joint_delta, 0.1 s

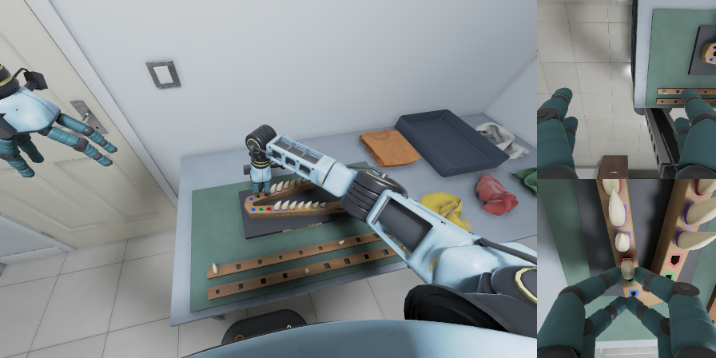R joints 55 12 -61 62 -125 88 41, 541 -69 118, -3 7 -100, -100 0 3, 7, tips 19 -10 131, 19 13 131, -19 5 130, -19 -6 130. L joints 107 60 -86 97 -79 108 -51, 469 302 429, 0 0 -100, 0 -100 0, 112, tips 19 66 131, 19 -66 131, -19 -66 131, -19 66 131. Torso joints 778. Base. Head -12 52. Camera 128 -14 711, 60 -13 -79, -21 -98 0

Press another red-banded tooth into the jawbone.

R496496497488497489496493t500511495i500482492m500487493r500513493 B500500500
